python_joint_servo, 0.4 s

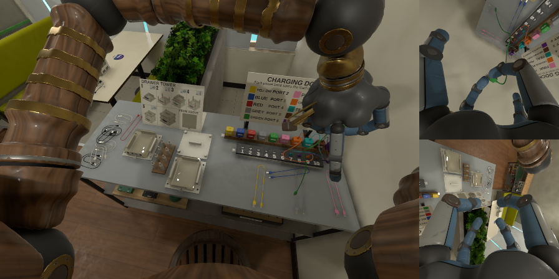R joints 49 101 -49 91 131 -91 17, 621 -128 810, 0 71 -71, 71 50 50, 56, tips 0 -38 179, 38 0 179, 0 38 178, -38 0 179. L joints 2 109 -80 116 96 -61 4, 366 -329 560, 0 -54 -84, 43 76 -48, 8, tips 0 13 164, 115 0 177, 0 -15 164, -115 0 177. Torso joints 511. Base. Head 0 54. Camera 111 -3 886, 58 0 -81, 0 -100 0
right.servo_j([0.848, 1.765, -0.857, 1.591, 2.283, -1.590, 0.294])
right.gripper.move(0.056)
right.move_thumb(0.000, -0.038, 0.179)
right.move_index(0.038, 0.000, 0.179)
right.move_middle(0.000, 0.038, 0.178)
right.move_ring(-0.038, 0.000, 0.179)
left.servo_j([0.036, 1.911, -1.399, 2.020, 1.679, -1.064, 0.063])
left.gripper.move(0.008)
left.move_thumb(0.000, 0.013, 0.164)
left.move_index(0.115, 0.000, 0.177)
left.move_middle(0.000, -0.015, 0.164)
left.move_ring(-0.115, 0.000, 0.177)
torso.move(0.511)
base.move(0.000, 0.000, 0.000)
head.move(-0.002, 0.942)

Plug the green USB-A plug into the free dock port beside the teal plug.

right.move_thumb(0.000, -0.038, 0.180)
right.move_index(0.038, 0.000, 0.178)
right.move_ring(-0.037, 0.000, 0.179)
left.gripper.move(0.000)
left.move_thumb(0.000, 0.008, 0.159)
left.move_middle(0.000, -0.006, 0.158)
head.move(-0.001, 0.943)
